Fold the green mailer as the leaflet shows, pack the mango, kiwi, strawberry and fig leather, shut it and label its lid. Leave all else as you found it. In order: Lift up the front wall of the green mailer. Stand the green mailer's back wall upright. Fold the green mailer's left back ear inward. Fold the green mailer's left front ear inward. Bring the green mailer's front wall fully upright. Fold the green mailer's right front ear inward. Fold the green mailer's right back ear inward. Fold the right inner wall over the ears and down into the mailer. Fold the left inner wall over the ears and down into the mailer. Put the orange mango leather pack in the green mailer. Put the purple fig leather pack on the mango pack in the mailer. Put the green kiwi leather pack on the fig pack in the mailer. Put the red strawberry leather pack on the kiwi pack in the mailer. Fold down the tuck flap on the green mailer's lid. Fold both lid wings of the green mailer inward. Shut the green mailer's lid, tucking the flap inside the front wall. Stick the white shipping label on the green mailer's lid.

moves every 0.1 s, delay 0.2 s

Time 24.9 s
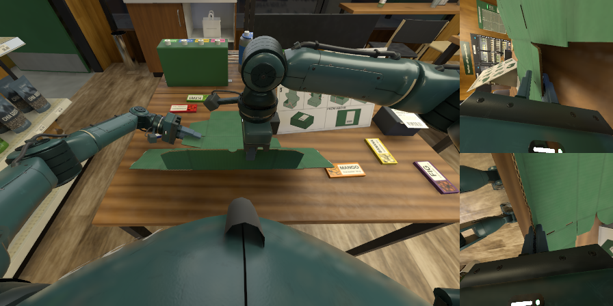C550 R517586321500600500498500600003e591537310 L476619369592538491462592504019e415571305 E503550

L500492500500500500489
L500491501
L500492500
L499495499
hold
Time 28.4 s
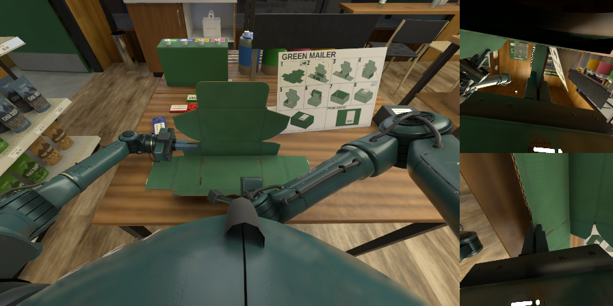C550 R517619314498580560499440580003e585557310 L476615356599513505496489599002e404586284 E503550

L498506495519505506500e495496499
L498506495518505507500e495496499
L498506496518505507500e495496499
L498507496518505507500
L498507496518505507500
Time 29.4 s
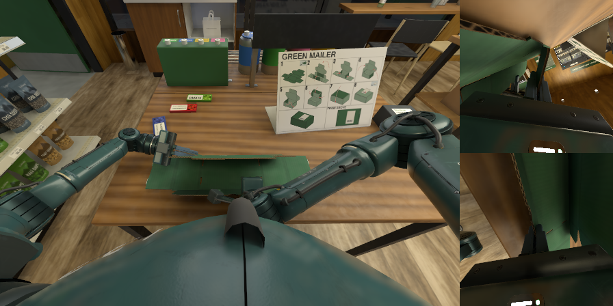C550 R517619314498580560499440580003e585557309 L476618348596528492525435572002e402585283 E503550

L499507499516505511500
L499507499516505510500
L498507500512503507500
L498507500506500504500
R501501500496500500500 L498505502498495500500
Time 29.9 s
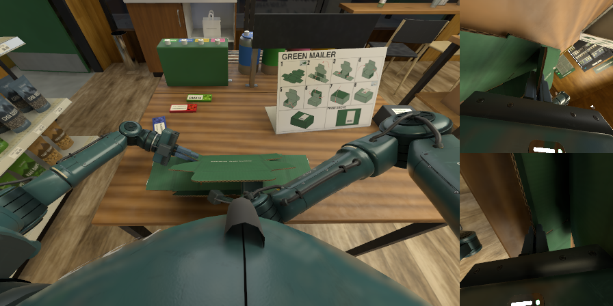C550 R517619314499580560498440580003e585557310 L476620347590543489542425551003e400583284 E503550

R501501501493500500500 L498502505491491497500
R501501502492501500500 L498499507488490494500
R501501501493501500500 L498497508488490492500
R501501501493500500500 L498496508486490492500
R501501501492500500500 L498496508485490492500
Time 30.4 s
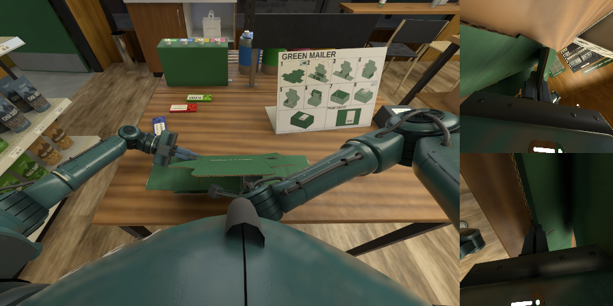C550 R517618314499584554498446584003e586555309 L476620348594534493531430565002e401584283 E503550

R501502502491500500500 L498496508486489493500
R501502502490500500500 L498496508486489494500
R501502503489500500500 L498497508485488495500e495500494
R501502503488501500500 L498497509485487495500
R501503503488501500500 L498498509485487496500
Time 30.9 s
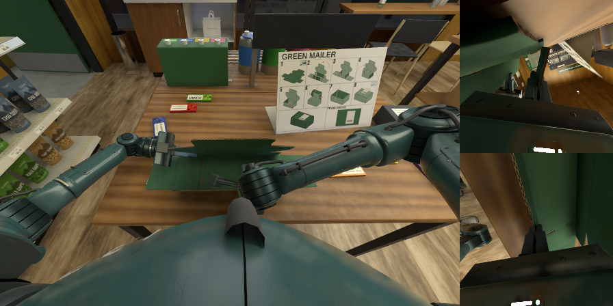C550 R517618316499590543497457590003e589553309 L476618351598520502509448585002e402587280 E503550

R501503503488500500500 L498498509486488496500
R501503503488500500500 L498498509485488497500
R501504504488500500500 L498498509485488497500
R501504503488501500500 L499499509485488499500
R501505503488501500500 L499499510484488500500
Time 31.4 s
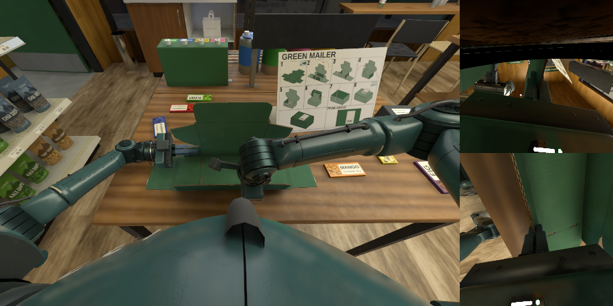C550 R517617318500597526497474596003e591551309 L476616354597513518486475596002e400588276 E503550

R501506503488500500500 L499500509483488501500
R501506503488500500500 L499500509484488502500
R501507503488500500500 L499501509485488502500
R501507502489500500500 L499501508486489501500e493494498
R501507501e498501501 L498500506491493501500e496497498
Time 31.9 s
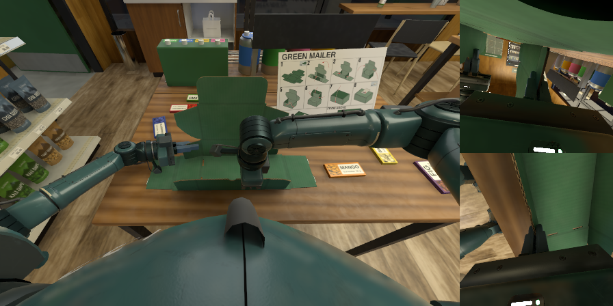C550 R517616321500600508497492600003e591550309 L476616358592518534465504594002e396586274 E503550

R501507499 Le498498499
L499500502
hold
R501507498497500501500 L500500500500500500500
hold
hold
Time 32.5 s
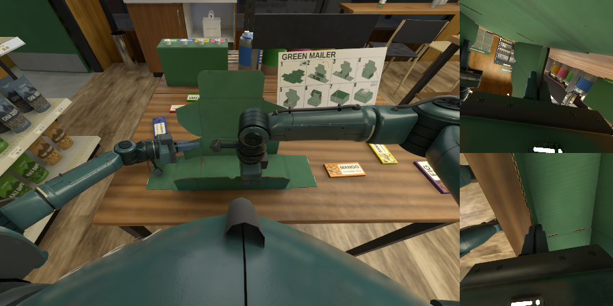C550 R517616322500600502497498600003e590550309 L476616360590523538458515589002e394584274 E503550

L500500501
L500500500500500500500
hold
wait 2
L500500501500500500515
hold
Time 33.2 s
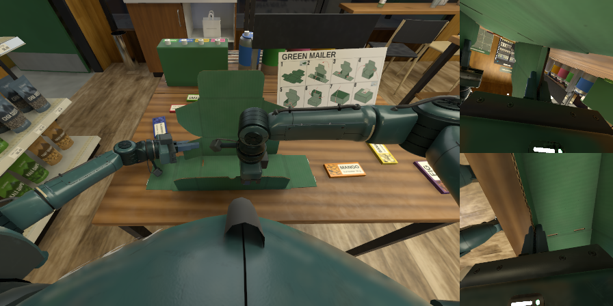C550 R517616322500600501497499600003e590550309 L476616359590522538458516589002e394584274 E503550

L501501500
hold
L501501500500500500505
L496500501499503500500
L487499502497509499508
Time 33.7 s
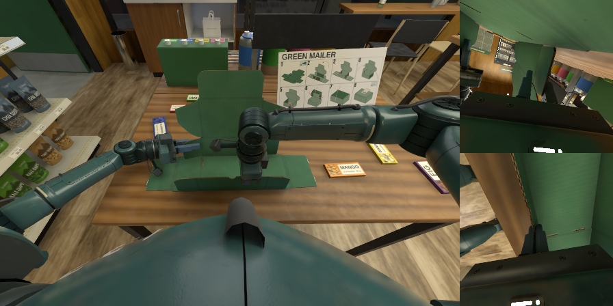C550 R517616322500600501497499600003e590550309 L476616360590522538458515589021e394584274 E503550

L482498503495513497500
L482498502494514497500
L483500503498513498500
L483502505504511499500
L485504507509510500500
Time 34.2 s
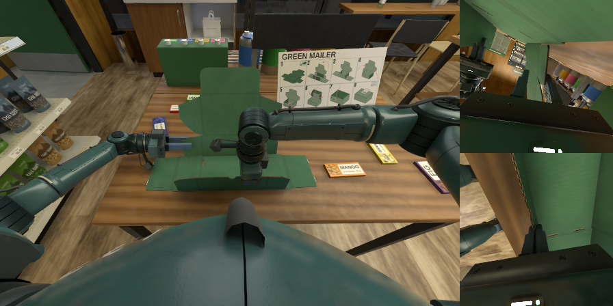C550 R517616322500600501497499600003e590550309 L468615360596521519476523594030e397583279 E503550

L485506507512509500500
L486507508513508500500
L486507508513508499500
L490505506510506499500
hold
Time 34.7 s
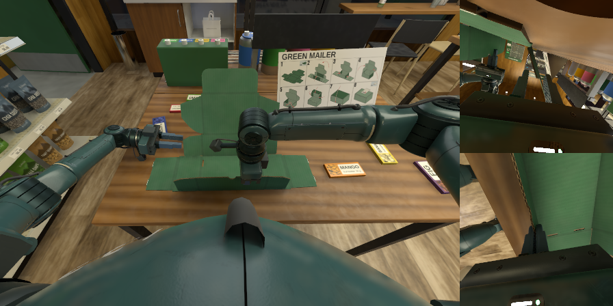C550 R517616322500600501497499600003e590550309 L460617364598518505494504600030e405582289 E503550

hold
L500501503
L500501514499497502500
L502500524499494502503
L513500518499497500500
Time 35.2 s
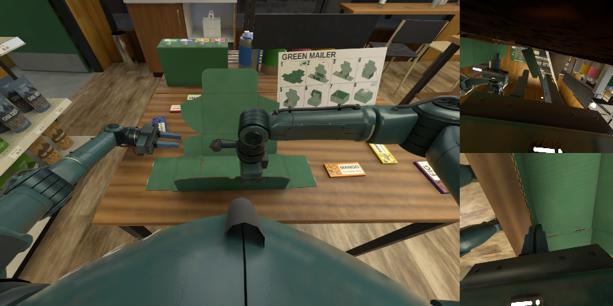C550 R517616322500600501497499600003e590550309 L458618365598517503498498600030e410582294 E503550

L522501503499502498513
L520501490
L512501483500502499518
L508500479
L508500480499501499518e481505481
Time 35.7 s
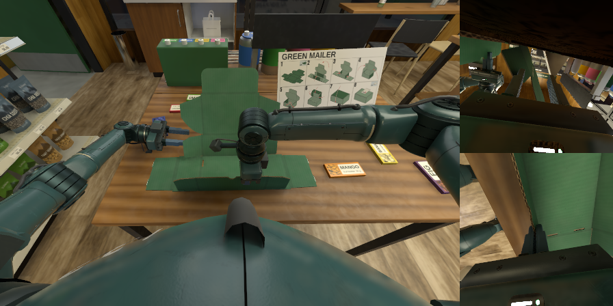C550 R517616322500600501497499600003e590550309 L465618369598517504496500600051e415582297 E503550

L510500484
L513500490500501500515
L518500494
L521500496500500500493
L520501497
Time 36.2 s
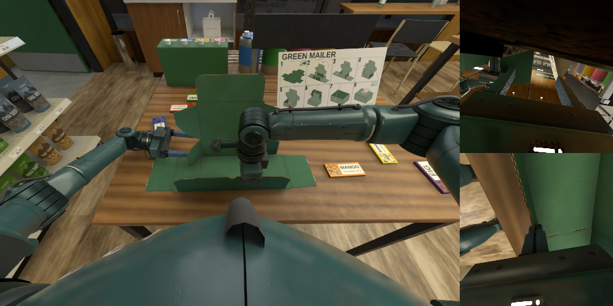C550 R517616322500600501496499600003e590550309 L471618361599516503497500600084e407585289 E503550

L518501498500500500478
L514501497
L511501497500500500481
L509500497
L507500499500500500481
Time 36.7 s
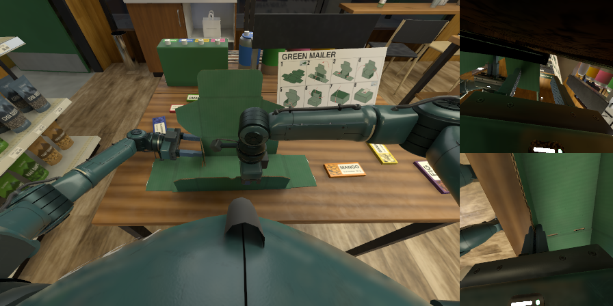C550 R517616322500600501497499600003e590550309 L480618359599516502498500600057e409587288 E503550

L506501499
L506501499500500500481
L505500498
L504500499500500500483
L503500500
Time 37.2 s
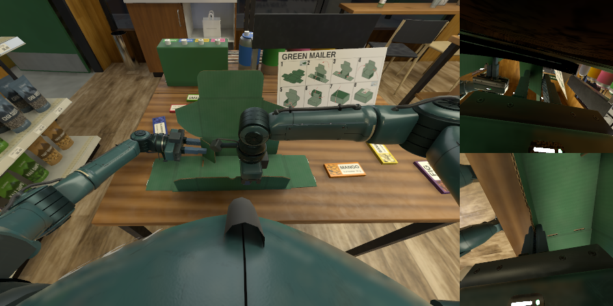C550 R517616322500600501497499600003e590550309 L483618358599516502498500600025e409588287 E503550

L503500499
L502500499500500500497
L501500499500500500513
L497500497
L492500495499500500527
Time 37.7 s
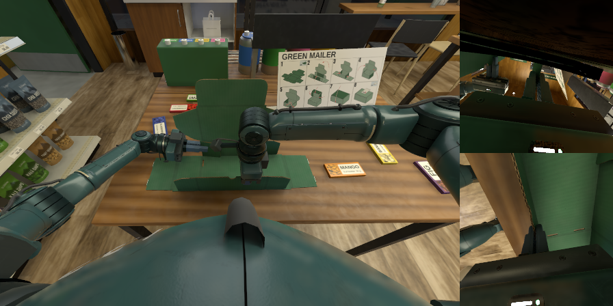C550 R517616322500600501497499600003e590550309 L485618357599516503497500600006e409588287 E503550

L482501497
L474501499500500500500
R501507498498501500500 L468501500
L467501498500500501487
L472502486499503503500e483490492
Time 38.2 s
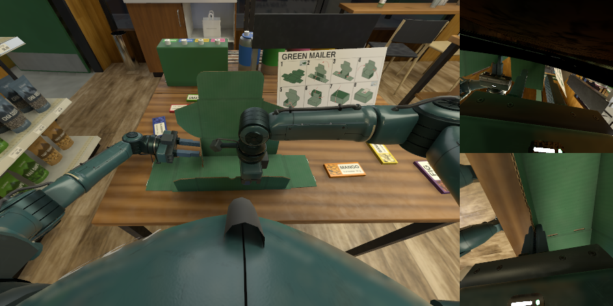C550 R517616322500600501497499600003e590550309 L476618356599516503497500600036e406587285 E503550

L478504472499507505480e478489487
L481506466498508505500e478490484
L481506464498508506486
L481505465498507505500
L483505463498506505500
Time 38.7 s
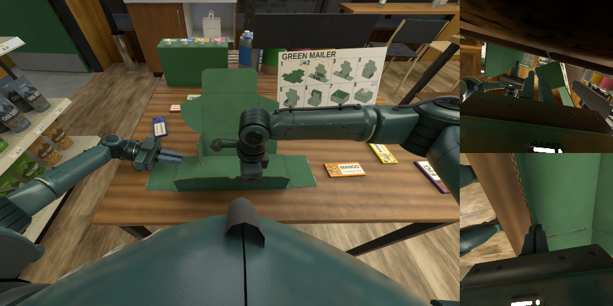C550 R517616322500600501497499600003e590550309 L462620343597523494506503600006e396583279 E503550

L488503461499504503500
L493501459
L498500458
L503500461
L511500476
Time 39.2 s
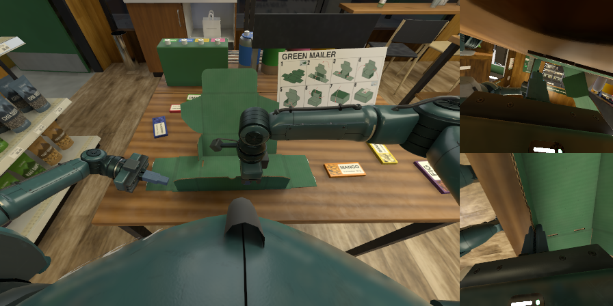C550 R517616322500600501497499600003e590550309 L456621324595529486513505599000e385576266 E503550

L519500493
L522500501
L521500505
L514500514
L508500524
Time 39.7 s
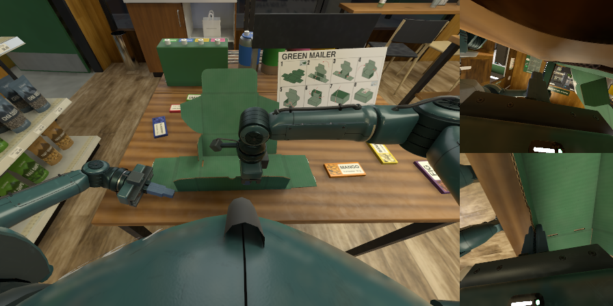C550 R517616322500600501497499600003e590550309 L464621314595528486513505599000e382574260 E503550

L506501529e513509521
L507501528
L512500526
L518500522
L523500515
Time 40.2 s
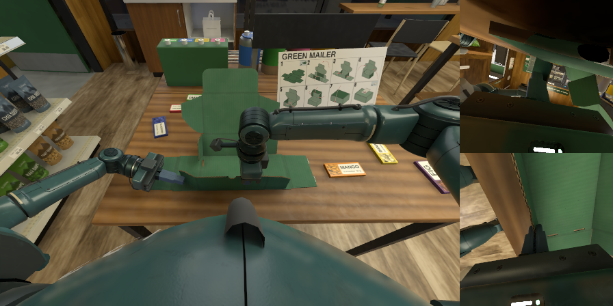C550 R517616322500600501498499600003e590550309 L469621326595528486513505599000e388579269 E503550

L526500508
L528500500
L528500493
L525501486
L521500483
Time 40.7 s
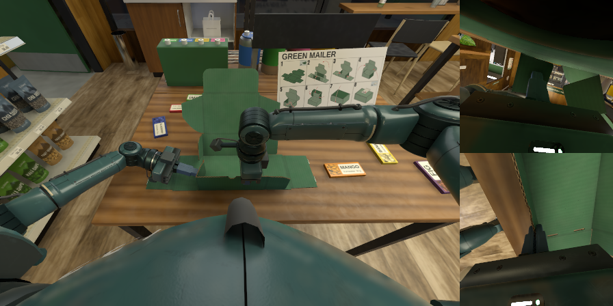C550 R517616322500600501498499600003e590550309 L482621331595528486513505599000e395584276 E503550

L513500488
L502500497500500500515
L487501509
L475501517500500500529
L469500517
